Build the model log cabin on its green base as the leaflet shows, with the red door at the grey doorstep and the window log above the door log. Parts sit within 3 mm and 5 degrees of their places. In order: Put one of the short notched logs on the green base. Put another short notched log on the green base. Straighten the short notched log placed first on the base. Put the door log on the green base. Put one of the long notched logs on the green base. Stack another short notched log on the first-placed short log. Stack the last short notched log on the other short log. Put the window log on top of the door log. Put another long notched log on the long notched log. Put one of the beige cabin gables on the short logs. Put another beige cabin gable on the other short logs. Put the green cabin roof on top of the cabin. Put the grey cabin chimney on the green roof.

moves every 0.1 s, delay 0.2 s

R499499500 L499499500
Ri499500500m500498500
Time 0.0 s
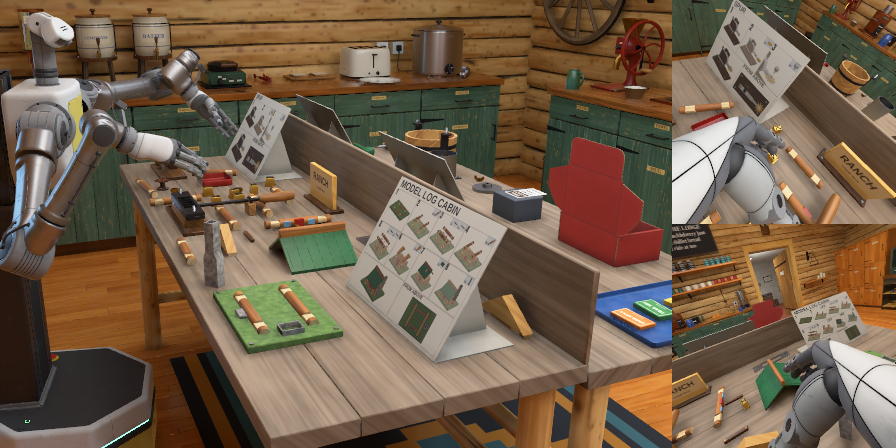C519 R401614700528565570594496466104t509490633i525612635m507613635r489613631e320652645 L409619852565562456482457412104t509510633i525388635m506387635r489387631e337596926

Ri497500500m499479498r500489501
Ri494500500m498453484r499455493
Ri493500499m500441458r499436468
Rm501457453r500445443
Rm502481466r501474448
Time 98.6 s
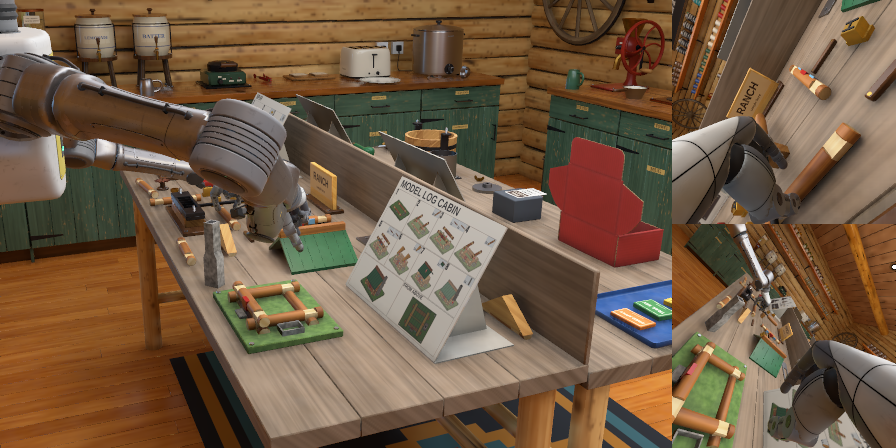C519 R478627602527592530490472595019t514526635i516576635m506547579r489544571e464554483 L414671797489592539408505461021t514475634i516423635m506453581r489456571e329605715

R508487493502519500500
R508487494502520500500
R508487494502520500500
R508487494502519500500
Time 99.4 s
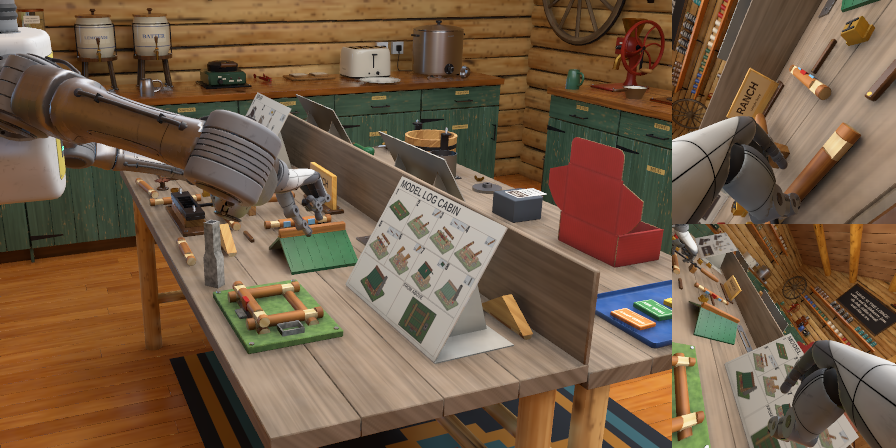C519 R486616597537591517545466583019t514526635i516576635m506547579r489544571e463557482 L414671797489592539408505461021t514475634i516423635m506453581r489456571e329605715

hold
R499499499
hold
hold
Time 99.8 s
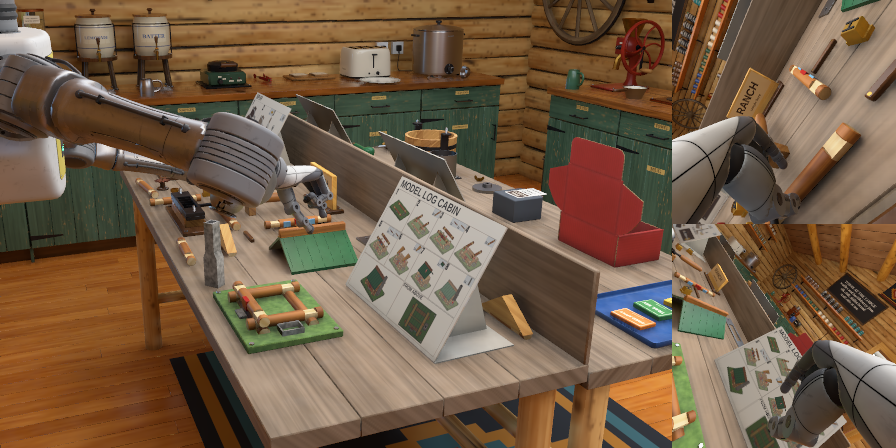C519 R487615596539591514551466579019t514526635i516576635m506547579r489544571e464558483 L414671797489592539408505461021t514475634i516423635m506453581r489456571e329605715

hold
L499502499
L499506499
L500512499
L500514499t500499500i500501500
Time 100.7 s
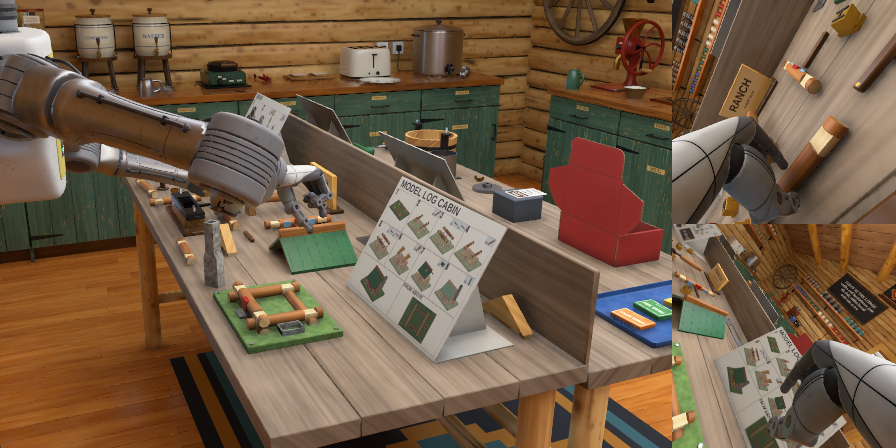C519 R487615596539591514551466579019t514526635i516576635m506547579r489544571e464558483 L414677797489592539408505461017t515473634i516425635m506453580r489456571e332607714

Li500504500
Lt501496500i500505500
Lt500501500i499500500
Lt500494498i500506498m500500499r500500499
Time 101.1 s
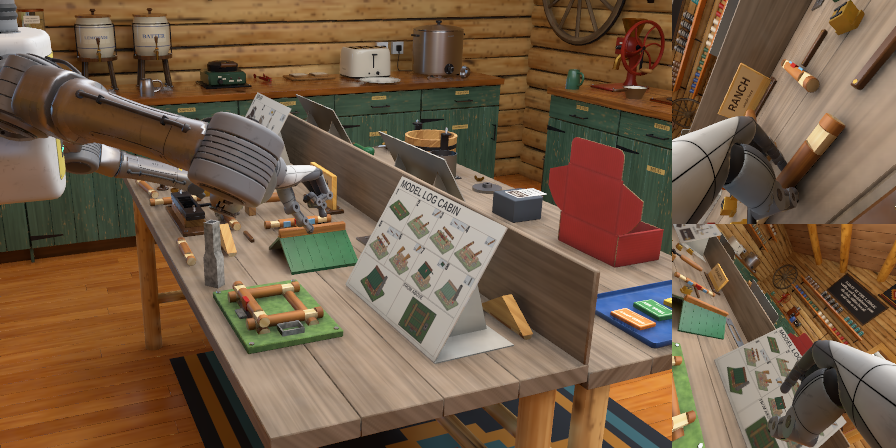C519 R487615596539591514551466579019t514526635i516576635m506547579r489544571e464558483 L414678797489592539408505461012t515469634i517429636m506453580r489456571e333608713

Lt501488496i502512496m500500497r500500497
L499498499t502483495i503516495m500500496
L500496498t501484495r500500497
L501493494498500499500t501485496m500500497r500500497
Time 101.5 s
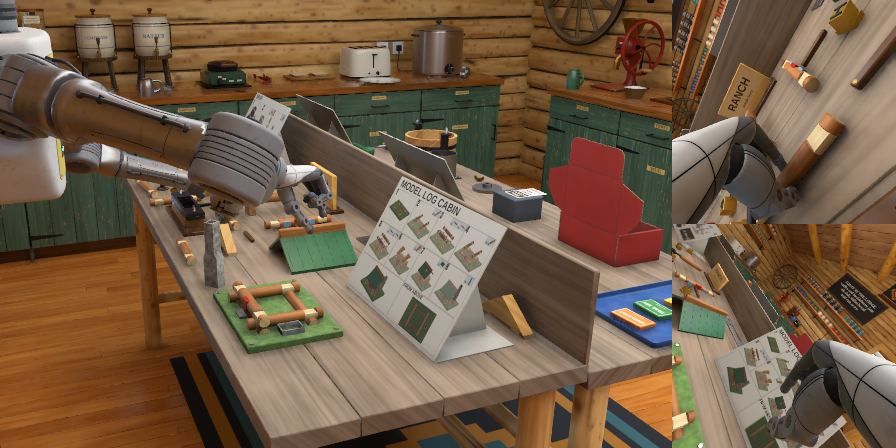C519 R487615596539591514551466579019t514526635i516576635m506547579r489544571e464558483 L414678797489592539408505461010t516468634i517431635m507453579r489456569e333608713

L502490488496500498500t501485496m500500497r500500497
L505489480495500498500t501485496m500500497r500500497
L508489473495500498500t501485495m500500497r500499497
L510491469496500499500t501485495m500500497r500499497
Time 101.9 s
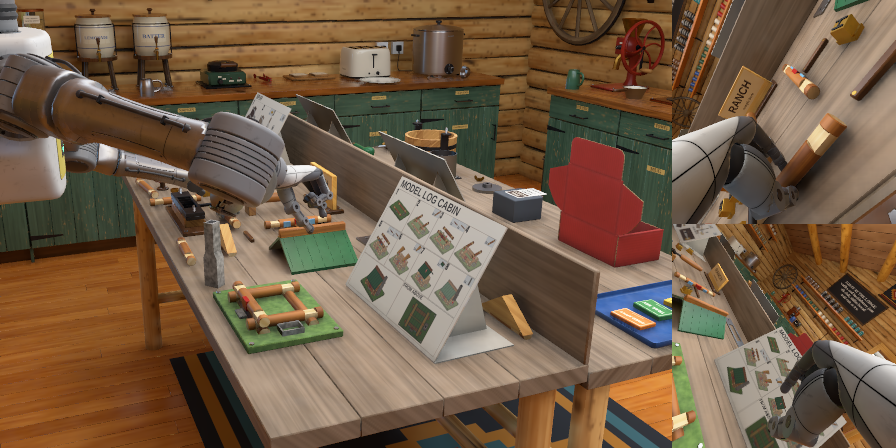C519 R487615596539591514551466579019t514526635i516576635m506547579r489544571e464558483 L415676794490593535408505461009t516467634i517431635m507453575r489456566e331607714

L511491469497500499500t501485495m500500497r500499497
L510486473497500499500t501485496m500500497r500499497
L509476477t501485496m500499497
L507461481t501485496r500499499
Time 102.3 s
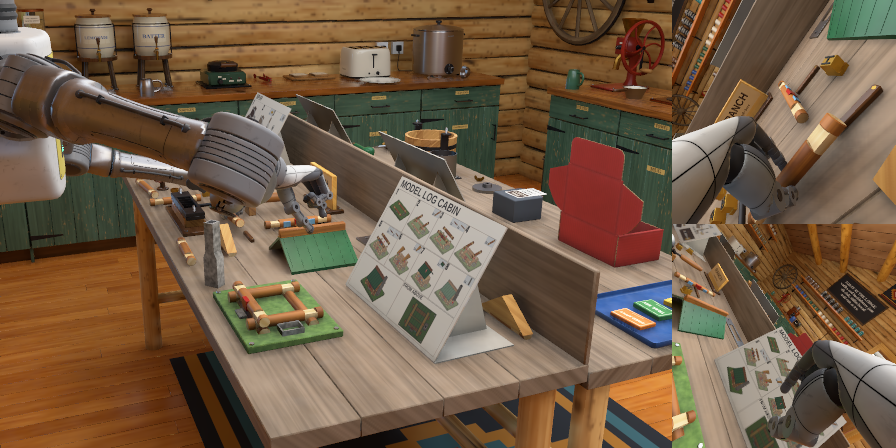C519 R487615596539591514551466579019t514526635i516576635m506547579r489544571e464558483 L419673782492595531408505461009t516467633i517431635m507453571r489455562e327609712

L506451482t501485496m500499498r500499499
L510453473t501485496m500499499
L514465461t501485495
L518481451501500501500t501485495
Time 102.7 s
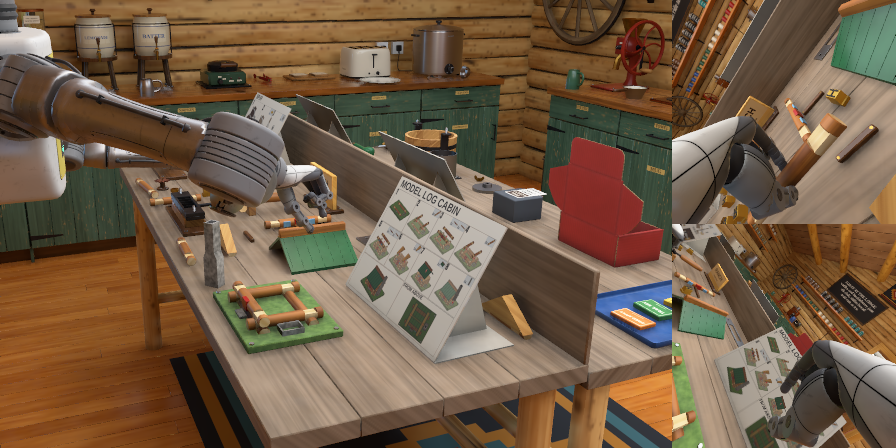C519 R487615596539591514551466579019t514526635i516576635m506547579r489544571e464558483 L422657774493595530408505461010t516467634i517431635m507452568r489454560e323606714

L520493446t501485495
L521500444t501485496
L521502444501501500500t501485496
L521503444t501485496e521520485
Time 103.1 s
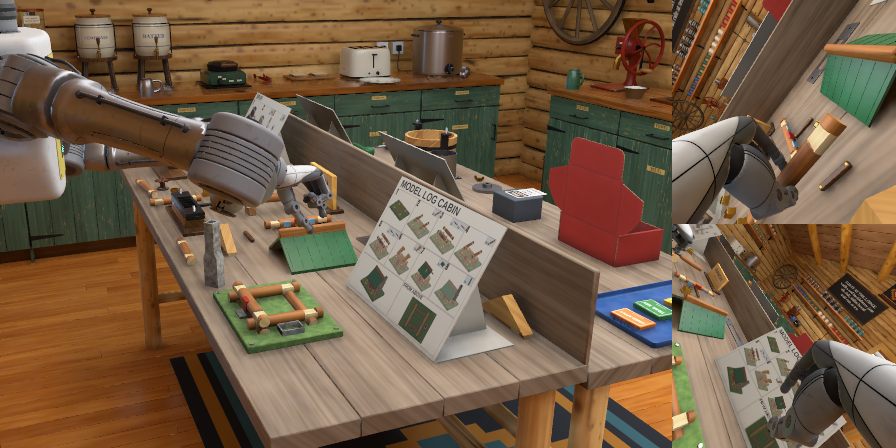C519 R487615596539591514551466579019t514526635i516576635m506547579r489544571e464558483 L430651754492595531408505461010t516467633i517431635m507451568r489454560e324609711

L520504444501500501500t501485495e523519485
L520504445t501485495
L521504445501501501500t501485495
L520504445t501485496
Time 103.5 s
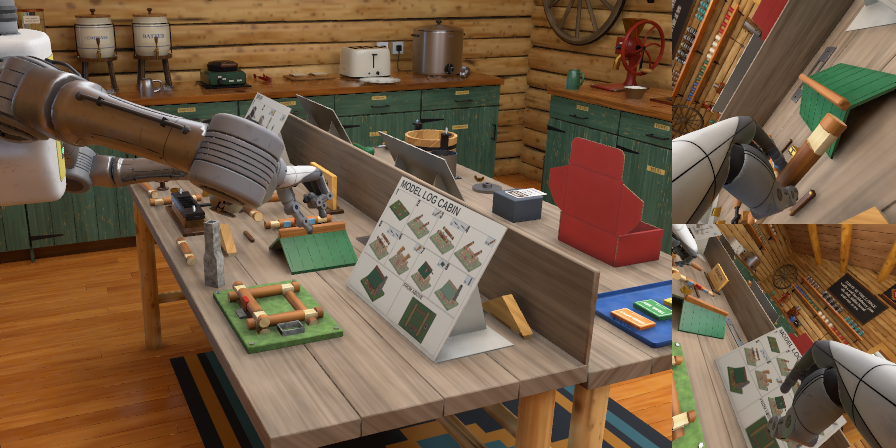C519 R487615596539591514551466579019t514526635i516576635m506547579r489544571e464558483 L439652731492594532408505461010t516467634i517431635m507451568r489454560e331618705

L520503444t501485496
L520504444501500500500t501485496
L520504445t501485496
L520504445501500501500t501485495e531510473
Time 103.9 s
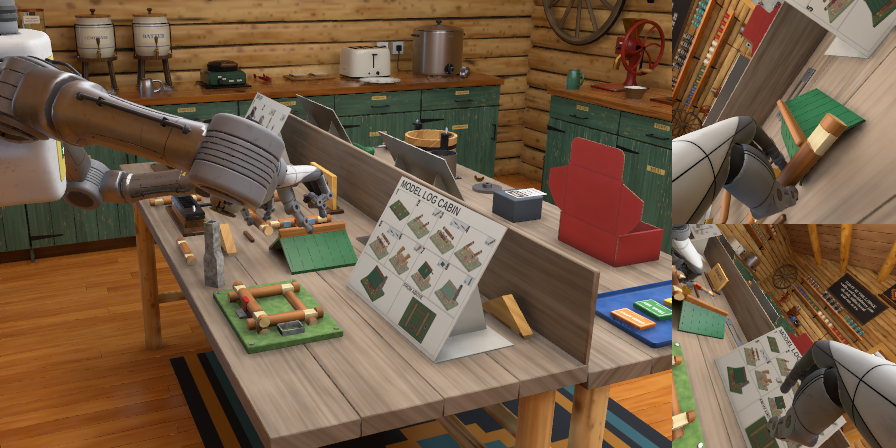C519 R487615596539591514551466579019t514526635i516576635m506547579r489544571e464558483 L447654709491594533408505462010t516467634i517431635m507451568r489454560e341625695

L520503445t502485495e531508474
L520504446501501501500t502485495
L520504446t502485496
L520504445501500500500
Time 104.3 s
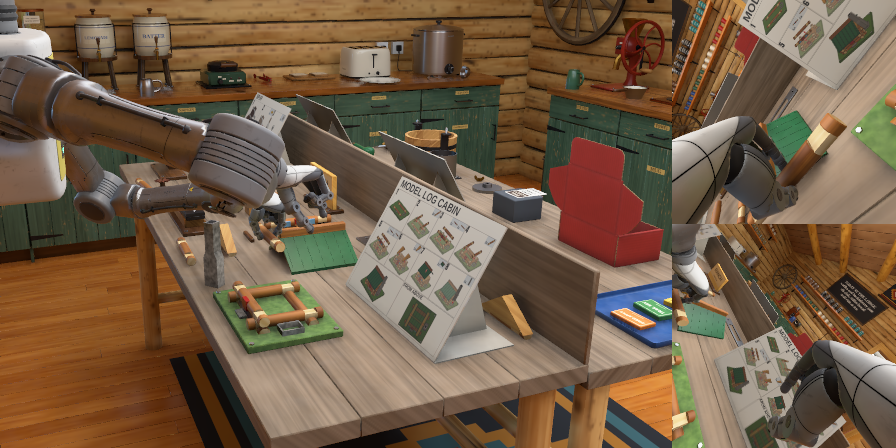C519 R487615596539591514551466579019t514526635i516576635m506547579r489544571e464558483 L456656686491593535408505462010t516467633i517431635m507451568r489454560e353630684

L519503445501500500500
L519503445e530500467
L520504446501501500500e530498468
L520504446e530496466
